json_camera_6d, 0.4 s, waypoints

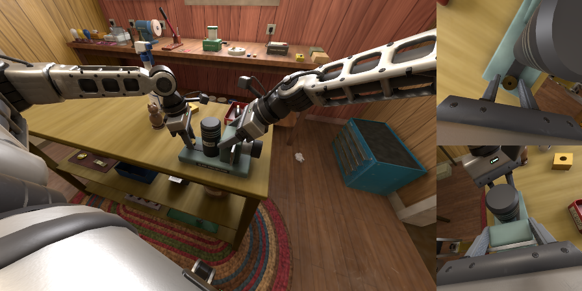R 26 -30 434, -65 37 66, 30 -67 68, 79. L -94 -15 503, 20 69 69, 2 71 -71, 38. Base. Head 27 45. Camera 1296, 0 -71 -71
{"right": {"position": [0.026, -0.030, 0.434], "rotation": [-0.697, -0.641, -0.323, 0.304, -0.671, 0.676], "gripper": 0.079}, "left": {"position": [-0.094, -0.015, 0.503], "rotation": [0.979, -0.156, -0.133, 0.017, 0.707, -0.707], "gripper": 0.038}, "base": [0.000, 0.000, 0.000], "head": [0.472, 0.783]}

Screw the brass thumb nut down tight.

{"right": {"position": [0.026, -0.030, 0.434], "rotation": [-0.697, -0.640, -0.323, 0.303, -0.671, 0.677], "gripper": 0.069}, "left": {"position": [-0.093, -0.015, 0.502], "rotation": [0.795, -0.549, 0.259, 0.583, 0.571, -0.578], "gripper": 0.026}, "base": [0.000, 0.000, 0.000], "head": [0.471, 0.780]}
